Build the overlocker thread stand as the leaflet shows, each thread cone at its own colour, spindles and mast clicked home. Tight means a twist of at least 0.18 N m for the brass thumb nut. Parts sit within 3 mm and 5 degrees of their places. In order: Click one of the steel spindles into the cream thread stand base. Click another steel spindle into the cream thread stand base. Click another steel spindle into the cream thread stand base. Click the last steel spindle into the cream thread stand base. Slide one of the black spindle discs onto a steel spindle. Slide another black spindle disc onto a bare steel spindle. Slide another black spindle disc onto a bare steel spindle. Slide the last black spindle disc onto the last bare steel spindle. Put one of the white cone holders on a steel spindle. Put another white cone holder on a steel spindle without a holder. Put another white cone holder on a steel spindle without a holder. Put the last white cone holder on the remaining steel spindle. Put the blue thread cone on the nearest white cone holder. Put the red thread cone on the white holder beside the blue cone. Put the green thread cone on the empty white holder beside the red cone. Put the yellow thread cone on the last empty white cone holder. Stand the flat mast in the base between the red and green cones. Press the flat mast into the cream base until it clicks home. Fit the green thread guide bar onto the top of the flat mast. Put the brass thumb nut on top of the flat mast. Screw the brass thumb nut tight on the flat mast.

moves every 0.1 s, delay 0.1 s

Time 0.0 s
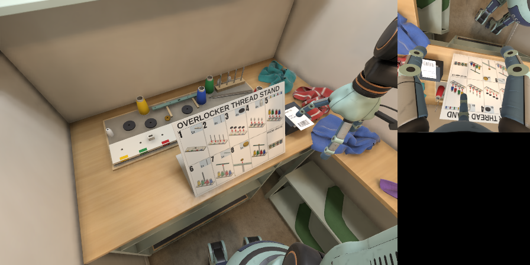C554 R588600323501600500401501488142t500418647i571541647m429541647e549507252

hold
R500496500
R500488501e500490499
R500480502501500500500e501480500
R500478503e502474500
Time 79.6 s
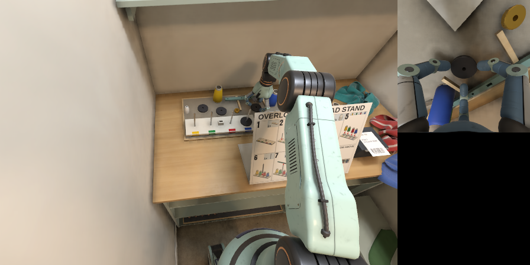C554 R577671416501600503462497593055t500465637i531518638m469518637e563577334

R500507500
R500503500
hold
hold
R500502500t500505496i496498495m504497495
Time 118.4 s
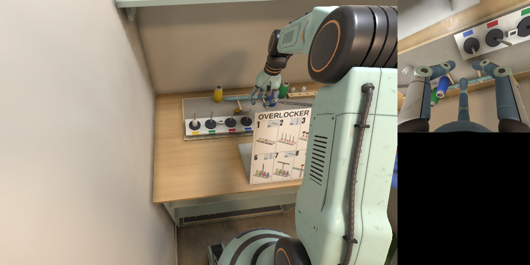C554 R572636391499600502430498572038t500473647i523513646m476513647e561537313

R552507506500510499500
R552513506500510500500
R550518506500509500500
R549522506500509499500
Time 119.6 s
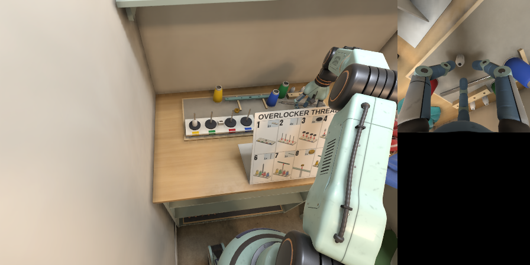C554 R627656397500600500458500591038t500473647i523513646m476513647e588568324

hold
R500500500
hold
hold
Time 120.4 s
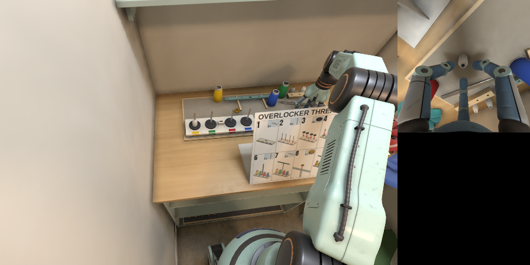C554 R628660396500600500458500591038t500473647i523513646m476513647e589569324

R500518498
R500515499
R500510500
R500506500
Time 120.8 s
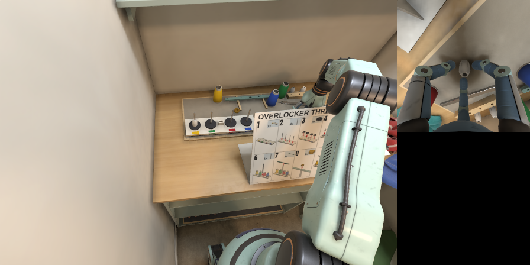C554 R628666395501600500458500591038t500473647i523513646m476513647e589571325

hold
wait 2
Rt500506500i496498500m504498500
hold
Rt500506500i496498500m504498500
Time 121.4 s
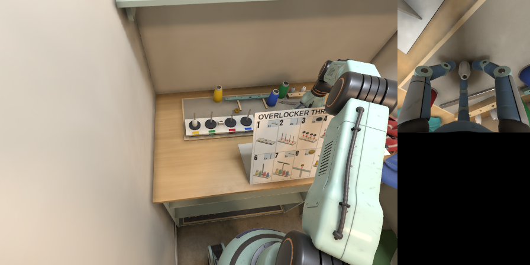C554 R628667396501600500458500591034t500476647i522513646m478512647e589572325

Rt500506500i496498500m505498500
Rt500506500i496498500m504498500
Rt500506500i496498500m504498500
Rt500506500i496497500m504497500
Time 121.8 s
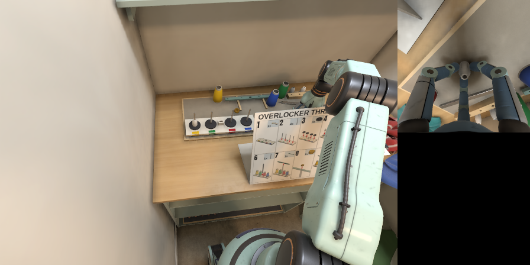C554 R628667396501600500458500591022t500483647i517510647m483510647e589572325

Rt500501500i500499500m502499500
Rt500503498i496497498m505497498
Rt500507496i491495495m509495495
Rt500510495i488493494m511493494
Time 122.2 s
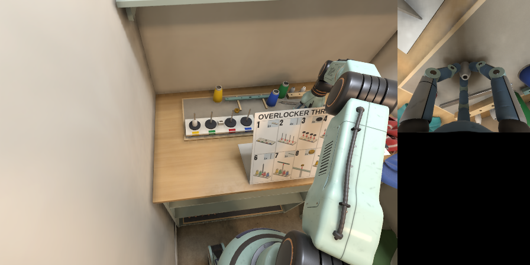C554 R628667396501600500458500591019t500485647i517510647m484509647e589572325

Rt500509496
Rm510495495
Rt500508496
hold
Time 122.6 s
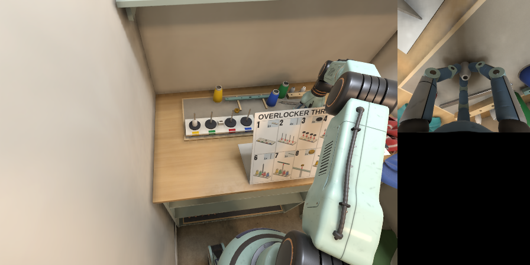C554 R628667396501600500458500591017t500486646i516509646m485509646e589572325

hold
R499495500
R498488500
R493479499500498500500
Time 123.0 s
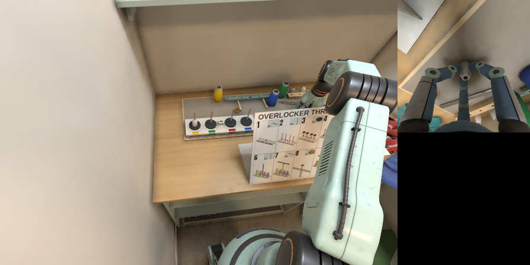C554 R627665395501600500458500591017t500486646i516509646m485509646e589570324

R487472499500497500500
R476467498500496500500
R465466496500494500500
R459465496500493500500
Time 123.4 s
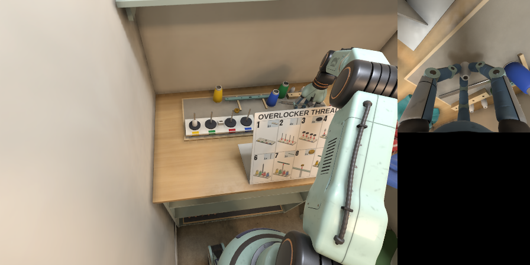C554 R619653395501600501454500589017t500486646i516509646m485509646e582557321

R458466496499493500500
R458468496499493501500
R456470496500493501500
R453476495500492500500
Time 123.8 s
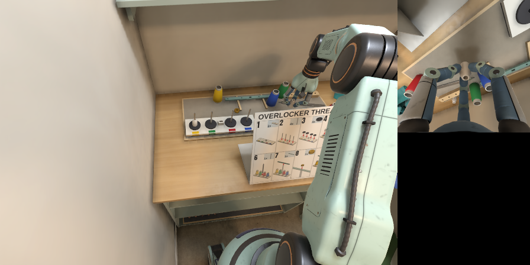C554 R603640393501600501446500584017t500486646i516509646m485509646e574546318

R451484495499492500500
R449491495499492501500i488494494m511495494
R448497495499492501500
R447500494500492500500
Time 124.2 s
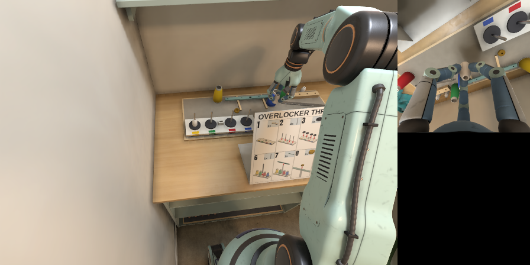C554 R579632391501600500435500576017t500486646i516509646m485509646e560536312

R448500494500492500500
R447500494500492501500
R447502494499492501500
R448504495499492500500
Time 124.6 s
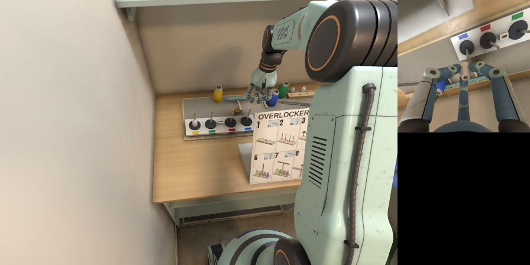C554 R555632388501600501426500567017t500486646i516510646m485509646e550533310

R448505495500493500500
R447507495500493501500
R449507494500494501500
R456507495500495500500
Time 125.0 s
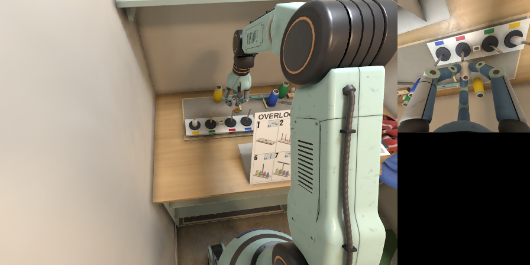C554 R532635386501600500419501558017t500486646i516510646m485509646e540534310

R464506496500496500500t500507497i488494494m511496495
R472505497500497501500
R480503499500498501500
R489501499
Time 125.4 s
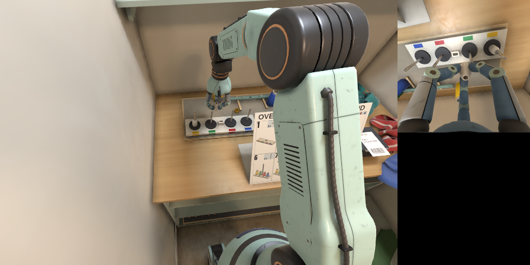C554 R518637385501600500416501554017t500486646i516510646m485509646e534535310

R495500499
R499500500
hold
hold
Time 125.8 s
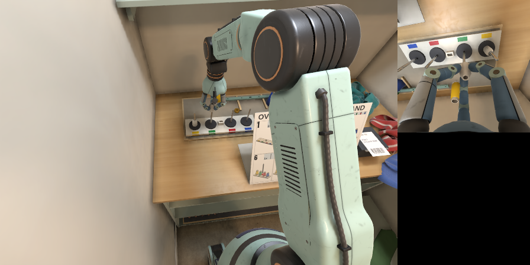C554 R515638385501600500415500553017t500486646i516510646m485509646e534535310

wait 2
R501501499
R502502498
R502504498
R501506499
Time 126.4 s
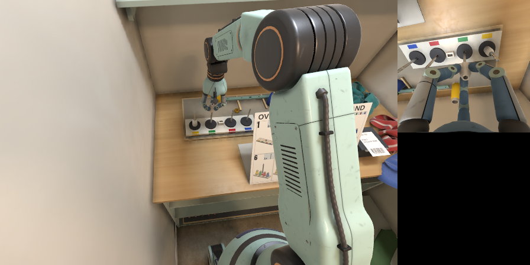C554 R516638384500600500416500554017t500486646i516510646m485509646e534535310

R500508500
R500509501
R500511500
R500514500
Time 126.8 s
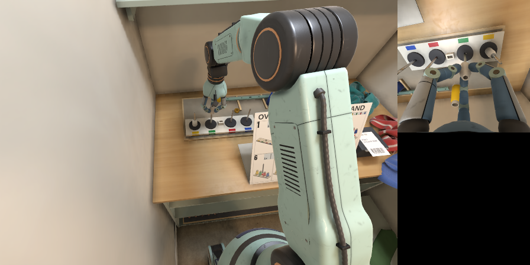C554 R516642384500600500416500553017t500486646i516510646m485509646e534537312

R500520500
R500525500
R500527500
R500525500
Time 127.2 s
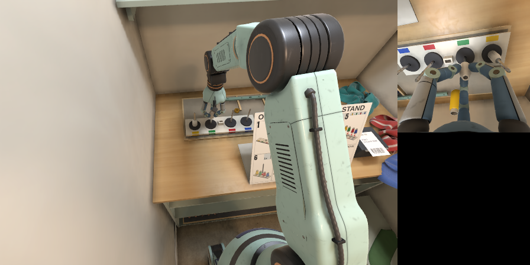C554 R516651384500600500415500553017t500486646i516510646m485509646e533541315

R500521500
R500516500
R500510500
R500505500
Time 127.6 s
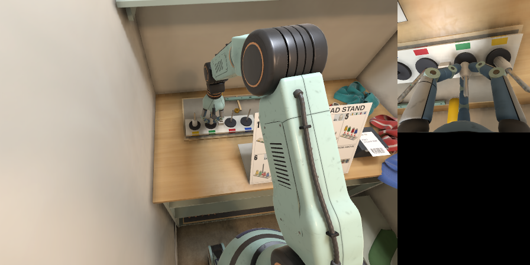C554 R516660384500600500415500553017t500486646i516510646m485509646e532545318

hold
R500501500
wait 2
R500500500t500503498i493497497m505498498
Rt500499500i499500500m501500500
R500499500t500498500i502501500m498501500
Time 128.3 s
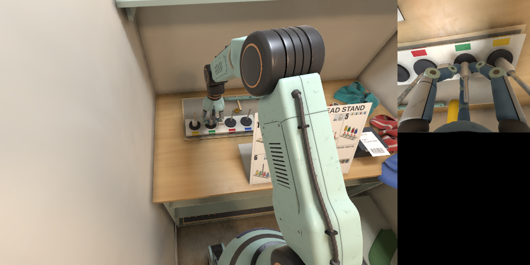C554 R516660384500600500415500553018t500486646i516510646m484509646e532545318

R500498500t500496500i504502500m497502500
R500493500t500488500i508505500m492505500
R500487500i508504500m492505500
R500479500i504502500m496502500
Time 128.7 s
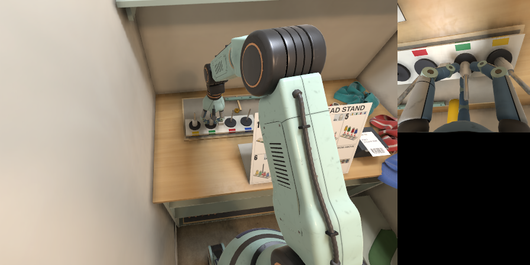C554 R516658384500600500415500553032t500478647i522513647m480512646e532543317

R500473500t500498500m499500500
R500469500i499499500
R500469500
R500472501
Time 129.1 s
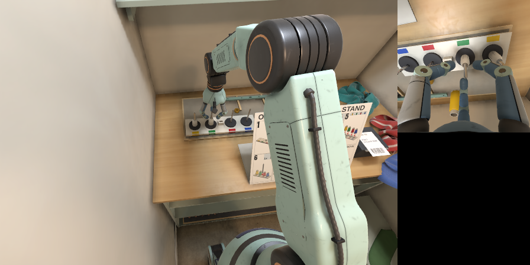C554 R516646384500600501416500553038t500473647i524514647m477514646e534537312

R500477500
R500483500
R499489500
hold
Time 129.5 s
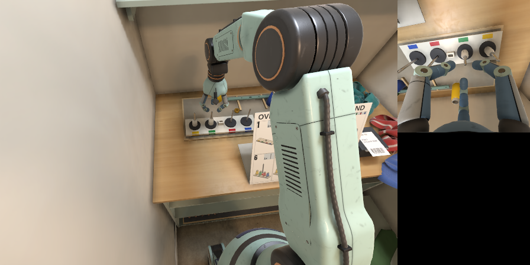C554 R516637384500600500416500554038t500473647i524513647m477514646e534534309

R500499501
hold
hold
hold
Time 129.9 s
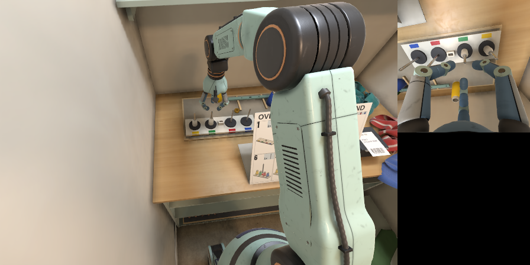C554 R516636384500600500416500554038t500473647i524513647m477514646e534534310

B500498500
B500494500
B500490500
B500487500
B500483500
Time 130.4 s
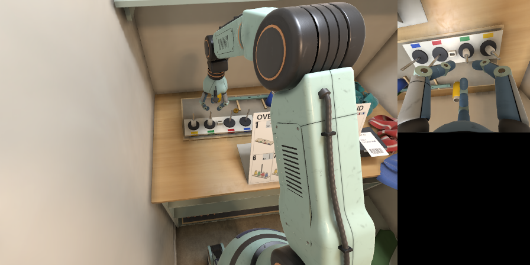C554 R516636384501600500416500554038t500473647i524513647m477514646e535534310

B500479500
B500476500
B500474500
B500471500
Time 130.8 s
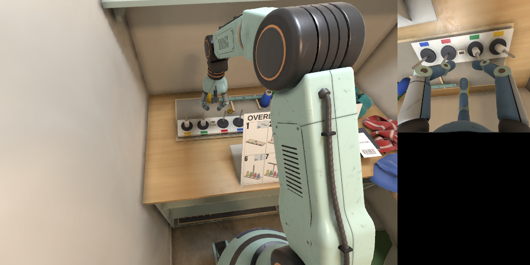C554 R516636384501600500416500554038t500473647i524513647m477514646e534534310

B500468499
B500467499
B500465500
B500463500
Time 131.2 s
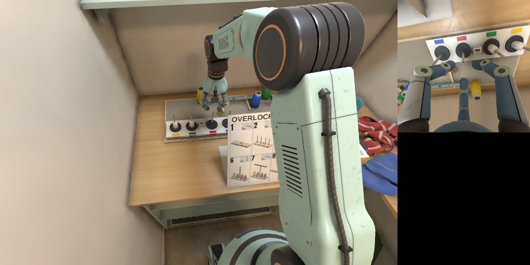C554 R516636384500600500416500554038t500473647i524513647m477514646e536535310

B500462500
B500462500
B500462500
B501462500
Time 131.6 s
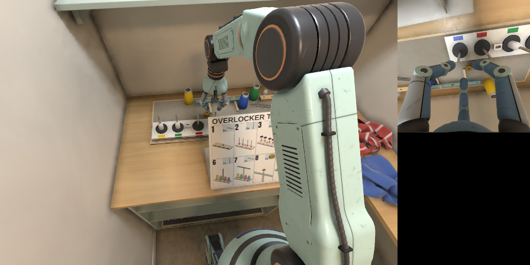C554 R516636384500600500416500554038t500473647i524513647m477514646e536534310

B501464500
R500500500 B500464500
B500466499
B500468499
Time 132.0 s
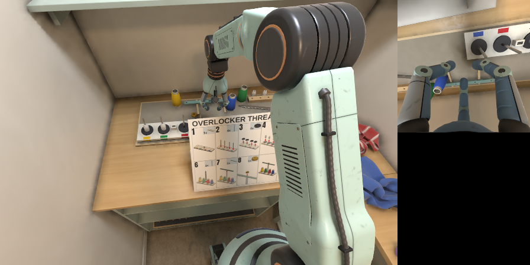C554 R516636384500600500416500554038t500473647i524513647m477514646e536534310

B500470500
B500472500
B500474500
B500478500
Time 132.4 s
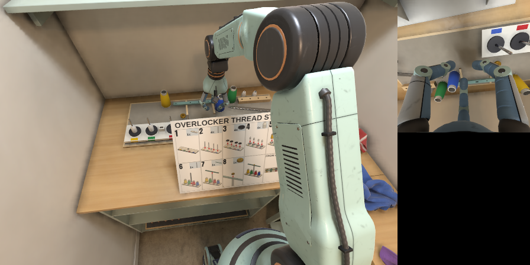C554 R516636384500600500416500554038t500473647i524513647m477513646e535534310

B500481500
B500484500
B500488500
B500492500
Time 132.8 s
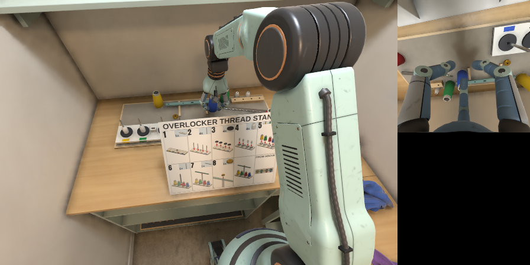C554 R516636384500600500416500553038t500473647i524513647m477513646e535534309

B500496500
hold
hold
hold
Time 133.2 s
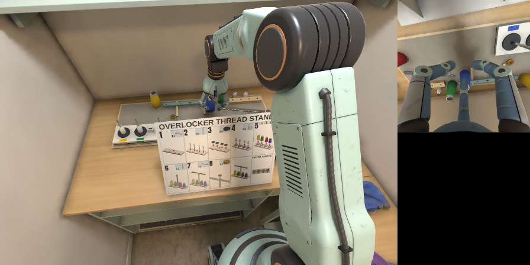C554 R516636384500600500416500553038t500473647i524513647m477514646e534534309

hold
hold
R506502506
R512505513501500500500
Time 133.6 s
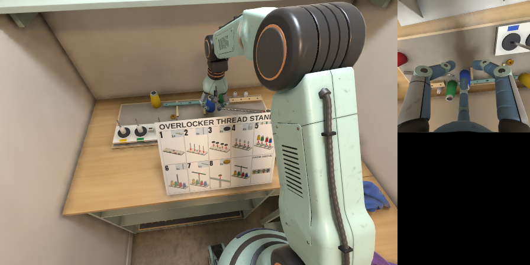C554 R517636385501600500416500553038t500473647i524513647m477513646e535535310

R519509520503500500500
R525510526504501500500
R531513532505501500500
R535515536506500500500
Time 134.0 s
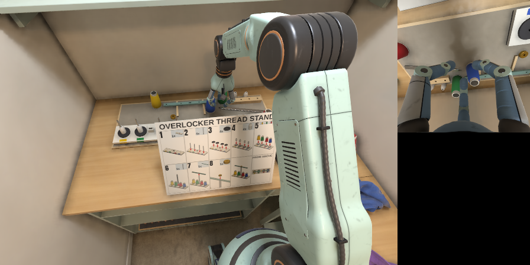C554 R527641396500600505416497554038t500473647i524513647m477513646e539541316

R537515537506500500500
R536514536507501499500
R536515537507501499500
R535515537507501500500
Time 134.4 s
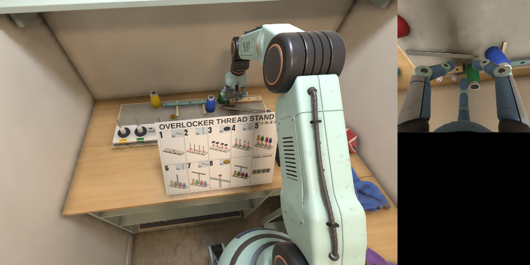C554 R541646410501599513416494554038t500473647i524513647m477513646e544548322

R535515537507501500500
R535515537507501500500
R531513533506500500500
R525511526504500499500
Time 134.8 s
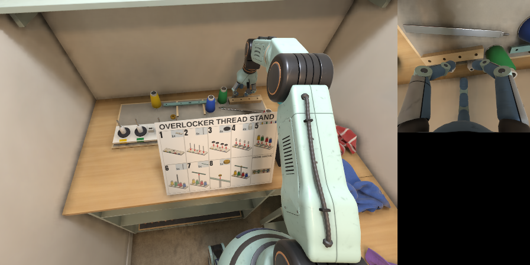C554 R558653428501597522417488554038t500473647i524513647m477513646e553566332

R520508521503501499500
R514506515503501500500
R508503509502500500500
R503502504
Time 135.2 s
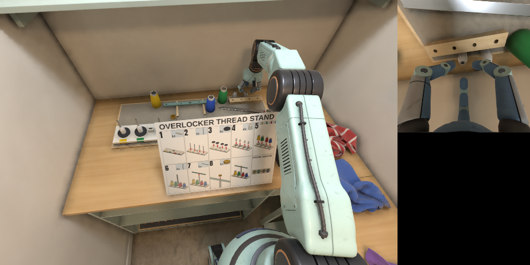C554 R565656435502597526417487554038t500473647i524513647m477513646e556576335

R501501502
hold
hold
hold
R500506500t500502499i497499499m502499499
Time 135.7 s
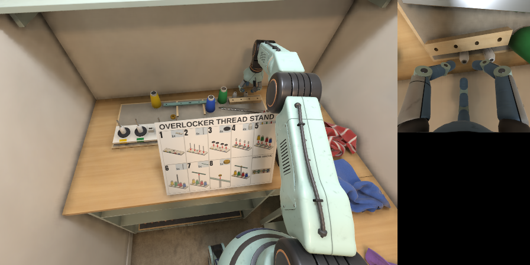C554 R565656436502597526417487554038t500473647i524513647m477513646e557577335

R500512500t500505498i493496498m506496498
R500517500t500501500i498499500m501499500
R500517500t500503500i496498499m504498499
R500512500t500500501i501501501m499501501
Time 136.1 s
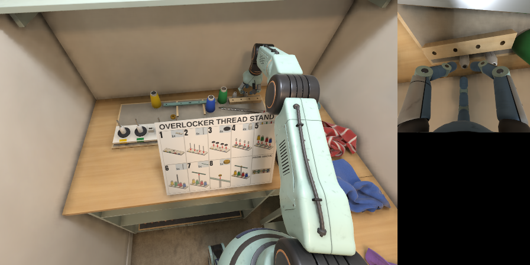C554 R565662436502597526417487554030t500476646i520511646m480511645e557581336

R500507500t500501500i497499500m502499500
R500503500t500499501i502501501m498501501
hold
hold
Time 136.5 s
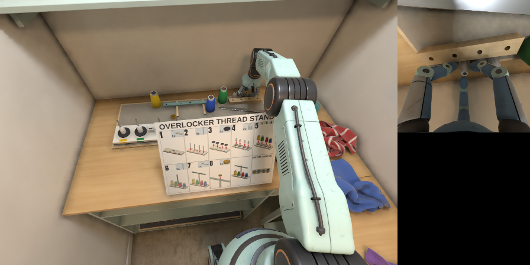C554 R566664436502597526417487554029t500477646i519511646m481511646e557582336

Rt500504501i497498501m503498501
Rt500504500i496498500
Rt500505500i496497500m504498500
Rt500506500i495497500m505497500
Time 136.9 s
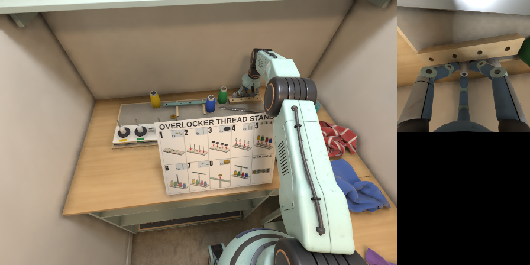C554 R566665436502597526417487554024t500481647i517510647m482510647e557582336

Ri495497500m505497500
Rt500499500i500500499
Rt500502499i496498498m503498498
Rt500506497i492495496m507496496
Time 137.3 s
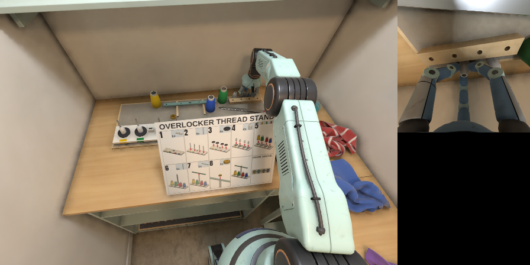C554 R566665436502597526417487554019t500483647i516509647m485509647e557582336

Rt500508497i491495496m508496496
hold
Ri492495496m508496496
hold
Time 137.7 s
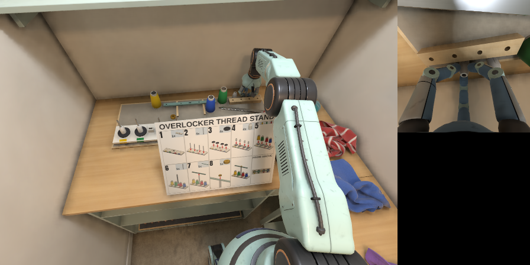C554 R566665436502597526417487554017t500484647i515509647m486508647e557582336

Ri491495496
Rt500507497
Rm508495496
R500497500i490494495
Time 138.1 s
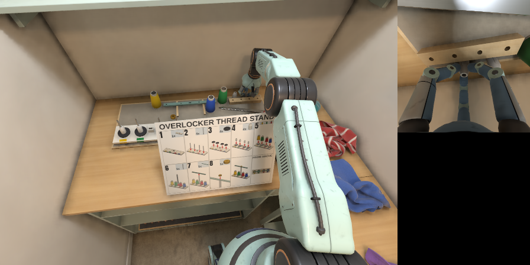C554 R566665436502597526417487554016t500485647i514509647m486508646e557582336

R500491500
R498483499m509495496
R495474496500498500500t500508496m510496495
R486468491500496500500
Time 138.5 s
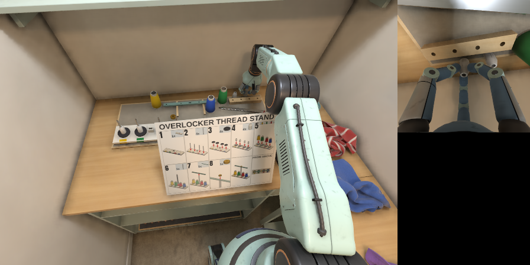C554 R564657435502597526416487553016t500485647i514509646m486508646e556576335

R475465484499494500500
R466465477498492499500i489494494m509495495
R462468474498491499500t500508496i488493494m510494495
R461473474498491500500
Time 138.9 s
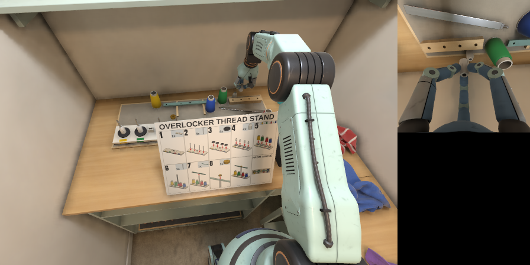C554 R551643426500597525411489544016t500485646i514509646m486508646e550557328

R459476473498491500500
R457481472497490500500
R456488471497489499500
R456494471497489499500
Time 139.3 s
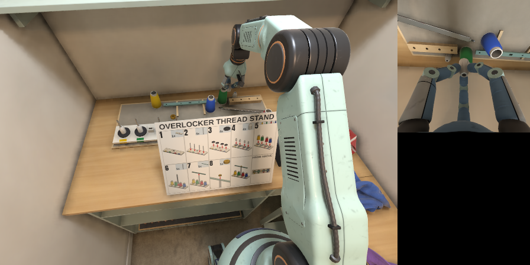C554 R535635415497597522406490532016t500485646i514508646m486508646e544546321

R454497470498489500500
R454500469498490500500
R455500470497490500500
R454500470497490500500
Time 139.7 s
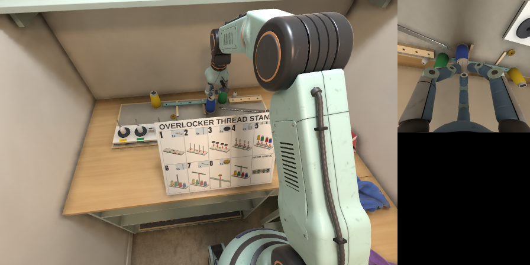C554 R512634400495598518401492515016t500485646i514508646m486508646e534538312

R454500470498490500500
R454500470498490500500
R455500470498491500500
R460500473498493500500
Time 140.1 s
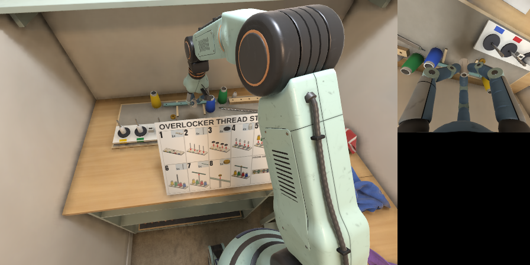C554 R491634387493599515400493500016t500485646i514508646m486508646e526534307

R465500477499494500500
R471500481499495500500
R479500486499497500500
R487500491499498500500
